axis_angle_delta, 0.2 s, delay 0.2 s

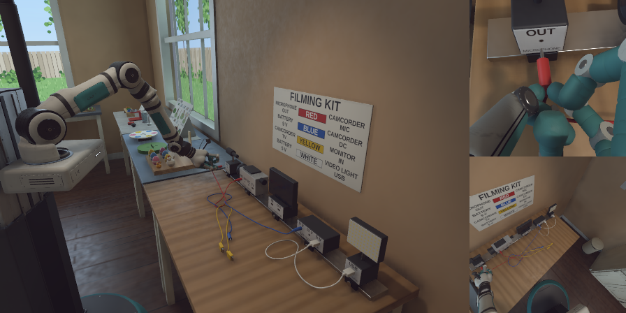R 618 465 68, 76 21 -61, -32 -70 -64, 21, tips 0 24 109, 26 -8 108, 6 3 141, 16 -19 81, -9 -5 142. Base. Camera 625 -966 649, 6 94 -34, 100 -7 -2

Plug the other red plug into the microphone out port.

position: 0.8 0.3 -0.9; rotation: -0.01 0.24 -0.97 1.2; gripper: 2.3; thumb: 0.0 0.4 -0.9; index: 0.0 0.0 0.0; middle: -1.1 -1.0 -1.1; ring: -0.3 0.2 1.2; little: 1.4 0.7 -1.0
